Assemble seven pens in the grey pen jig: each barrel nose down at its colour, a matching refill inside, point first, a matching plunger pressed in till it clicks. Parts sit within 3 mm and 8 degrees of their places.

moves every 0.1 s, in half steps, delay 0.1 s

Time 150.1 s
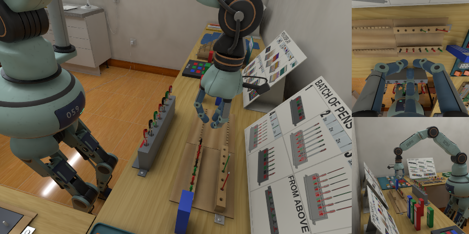C539 R530580344497600501429499430014t500485646i513508647m487507647e457477372

R556516433497496497500
R539532454
R521540477
R508526492500500498500
hold
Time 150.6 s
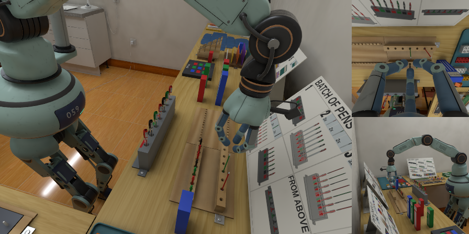C539 R540587331499600500430499429014t500485646i513508647m487507647e466493364

R500500500
hold
hold
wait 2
R500516502
R502530501
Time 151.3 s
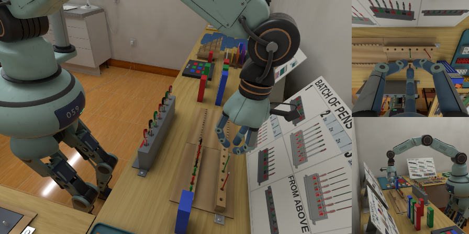C539 R540587331500600500430500429014t500485646i513508647m487507647e466494364

R502534500
R502532500
R500530500
R500524500
R500514500
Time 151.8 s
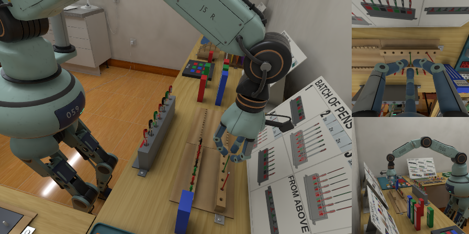C539 R541596331499600500430500429014t500485646i513508647m487507647e468498363

R500506500
hold
Rt500505500i495497500m505498500
hold
Rm505497500
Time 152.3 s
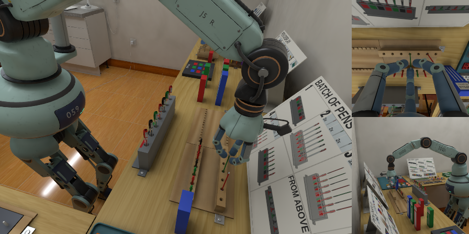C539 R541597331500600500430500429010t500487646i512507647m489506647e468499363

Rt500505500i495497499m505497499
Ri495497500m505497500
Rt500505500i495497500
Rt500502499i497498498m503498498
hold
hold
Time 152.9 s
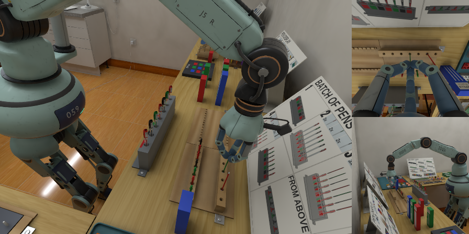C539 R541597331500600500430500429000t500492647i507504648m493504648e468499363

hold
hold
R500478500
R499454502
R491440512
R481438525
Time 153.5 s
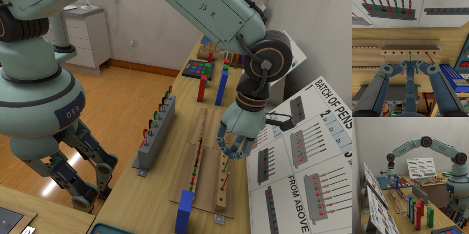C539 R541593331500600500430500429000t500492647i507504647m493504647e467496364

R469436544
R457440561
R452442569
R451442571
R449444571
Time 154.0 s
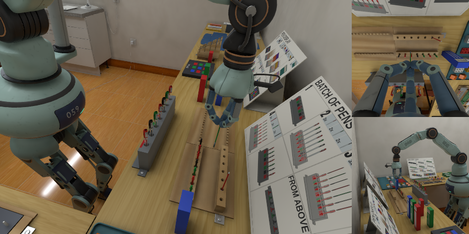C539 R532576344500600500430500429000t500492647i507504647m493504647e457477372

R449448573
R450454575
R448460576
R448470576
R451478573
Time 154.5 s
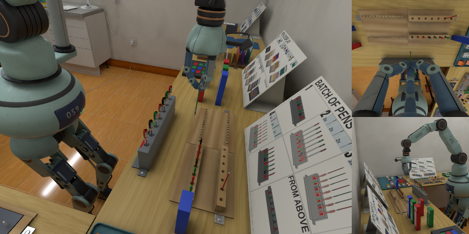C539 R518563364500600500430500429000t500492647i507504647m493504647e442460383

R452486569
R452492569
R453496571
R452500569
R458502559
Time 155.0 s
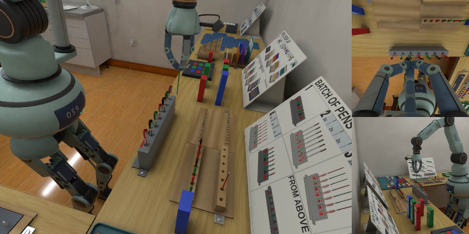C539 R504559384500600500430500429000t500492647i507504647m493504647e429452391

R468502547
R482502527
hold
hold
hold
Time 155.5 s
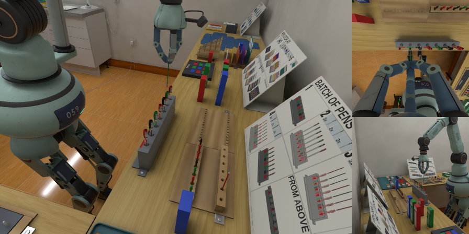C539 R497559394500600500430500429000t500492647i507504647m493504647e424449394

hold
hold
hold
R502508501
R506514501
R506516501
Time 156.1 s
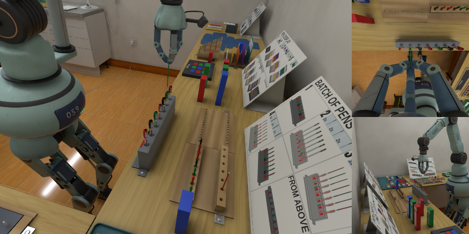C539 R497560394499600500430500429000t500492647i507504647m493504647e424450394

R502516501
R500514500
R500512500
hold
hold
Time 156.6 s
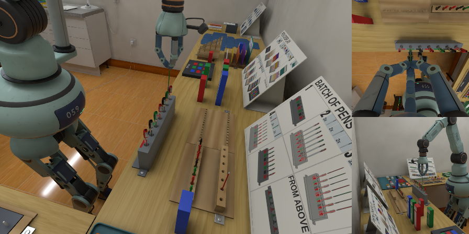C539 R498564394499600500430500429000t500492647i507504647m493504647e427451394

R500500500
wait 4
R498522500
R498544500
R500556500
R500560500
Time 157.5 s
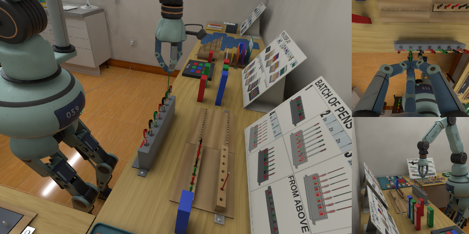C539 R498569394499600500430500429000t500492647i507504647m493504647e430452394

R498560500
R498556499
R500546498
R500532500i498499499m501499499
R498518500t500501500i499500500m501500500
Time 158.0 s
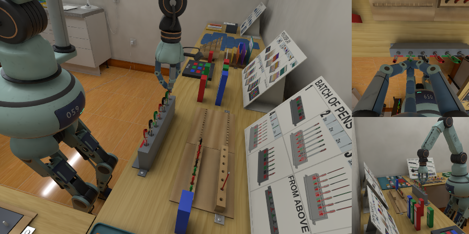C539 R498584394499600500430499429000t500492647i507504647m493504647e439457394

Rt500499500i501501500m499501500
R500500500t500496500i503502500m497502500
Rt500494500i505502500m495502500
Ri505502500m495503500
Rt500497500
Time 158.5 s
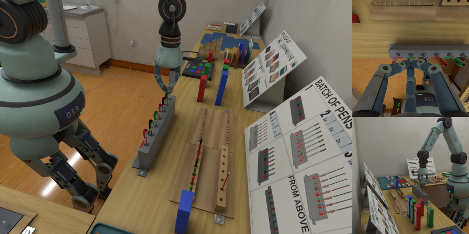C539 R498586394499600500430500429006t500488647i509506647m491505647e440458394

Rm498501500
Ri500501500
hold
hold
R504480493500498498500
R510462479
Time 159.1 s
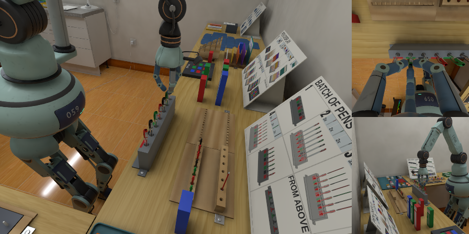C539 R498586394499600500430500429013t500486647i512508647m487507647e440458394

R523470449500502500500
R540490423499504504500
R548500413499504506500
R549500411499506504500
R545498410499504504500
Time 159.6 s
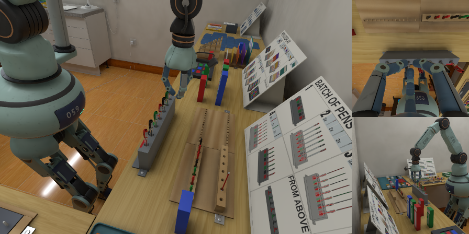C539 R507581377497600500429498430013t500485647i512508647m487507647e442460388

R543496412500502502500
R547496409500502500500
R545494411
R544494414
R545492411
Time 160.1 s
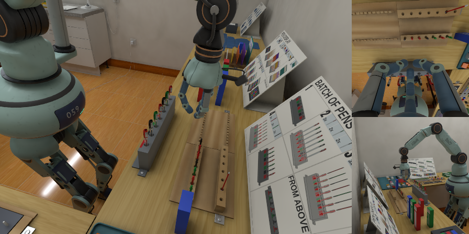C539 R519579352496600501427497432013t500485647i512508647m487507647e451469377

R545490410500498498500
R545488411499496496500
R545490411499496494500
R544494414499496494500
R538514425
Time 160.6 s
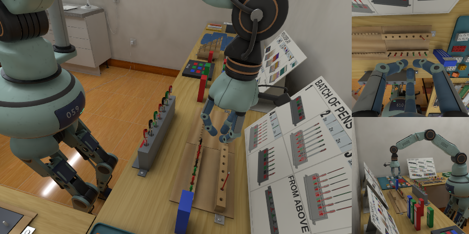C539 R531577328498600501429499430013t500485647i512508647m487507647e458482365

R530538442497498497500
R519550467
R507546486500498498500
R501528498
hold
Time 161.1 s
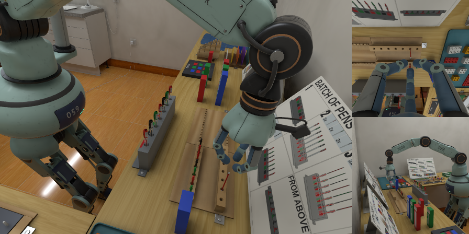C539 R537587317500600501430500428013t500485647i512508647m487507647e464497357

hold
R500500500
hold
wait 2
R502514500
R502530500
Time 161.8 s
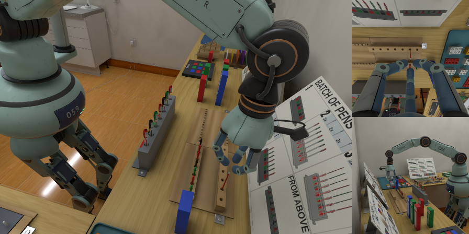C539 R537587317500600500430500428013t500485647i512508647m487507647e464497357

R502536500
R502532500
R500526500
R500524500
R500516500
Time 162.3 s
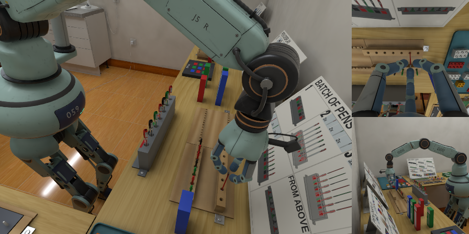C539 R537596317500600500430500428013t500485647i512508647m487507647e466501356

R500506500
hold
Rt500506500i495497500m505497500
hold
Rt500506500i495497500
Rt500506500i495496500m505497500
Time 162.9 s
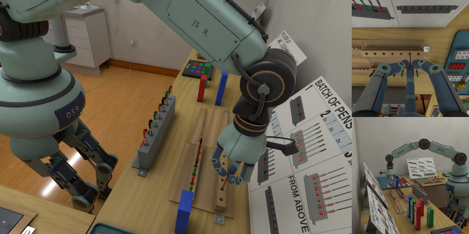C539 R537597317500600500430500428006t500489647i510506647m490506647e466502356

Rt500505500i495497500m505497500
Rt500502499i497498498m504498498
Rt500501498i497498497
hold
Rt500502498m502499498
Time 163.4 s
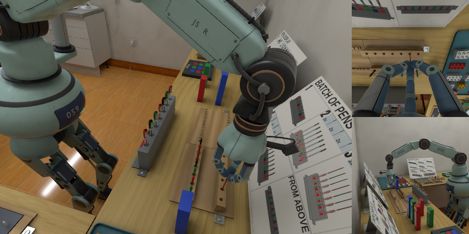C539 R537597317500600500430500428000t500492647i507504647m493504647e466502356

R500496500i497499498
R500476500
R499452502
R492440518
R484438539
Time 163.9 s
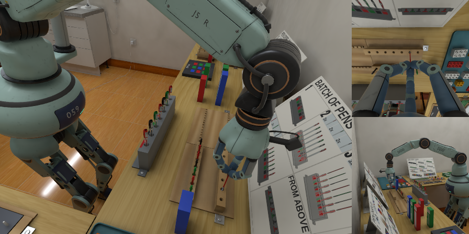C539 R537592317500600500430500428000t500493646i507504647m492504647e465499357

R473442562
R465444580
R461446589
R461448589
R463450589
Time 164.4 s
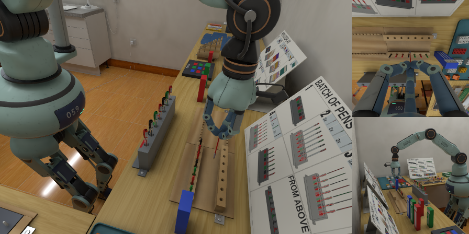C539 R530576335501600500430500428000t500493646i507504646m492504647e456478368

R463450589
R462452591
R460458592
R460468592
R463476589
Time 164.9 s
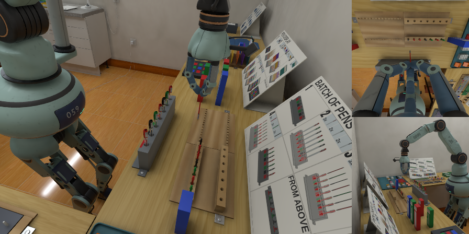C539 R519563359501600500430500428000t500493646i507504646m492504647e443462381

R465482586
R466490582
R466496582
R466498584
R466500584
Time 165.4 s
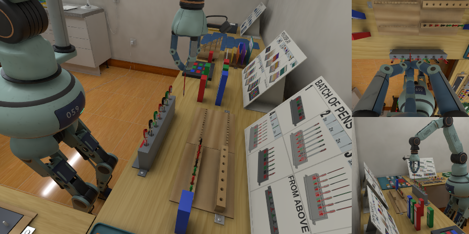C539 R509559383500600500430500428000t500493646i507504646m492504647e433454390

R466502582
R469502571
R476500557
R487502532t500501500m503498498
hold
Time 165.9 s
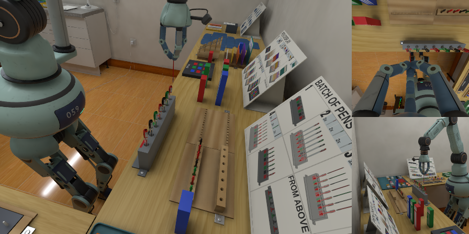C539 R501559403500600500430500428000t500493646i507504646m492504647e426451396

R500500500
hold
hold
hold
hold
R502508501
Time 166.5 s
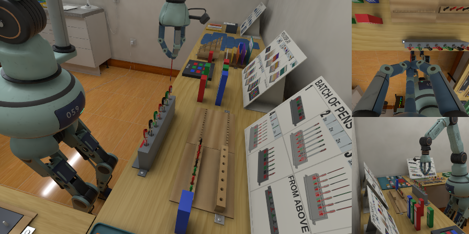C539 R500559404500600500430500428000t500492647i507504646m493504646e426451396

R505516503
R504518501
R502516500
R500516500
R500514500
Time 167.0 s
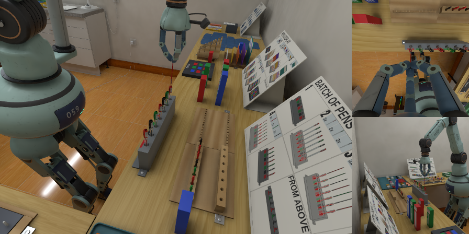C539 R501563405500600500430500428000t500492647i507504646m493504646e429452396

hold
hold
hold
hold
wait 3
R498520500
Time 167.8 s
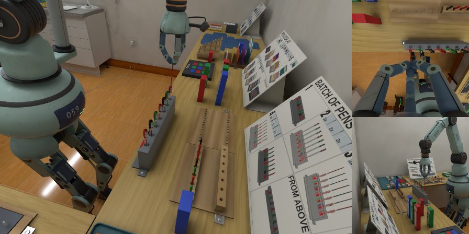C539 R501565405500600500430500428000t500492647i507504646m493504646e429452397

R498542500
R498556500
R500560500t500502498i498499499m503499499
R498560499
R498556499
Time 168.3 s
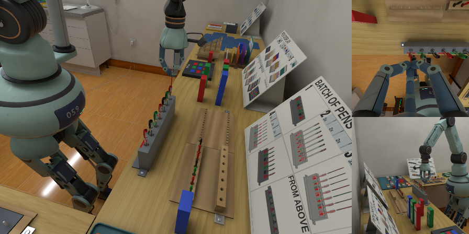C539 R501577405500600500430500428000t500492646i507504647m493504646e435455397

R498544500
R500530500t500502500m502499499
R500516500t500501500i499500500m501500500
Rt500499500i501501500m499501500
Rt500496500i503502500m497502500
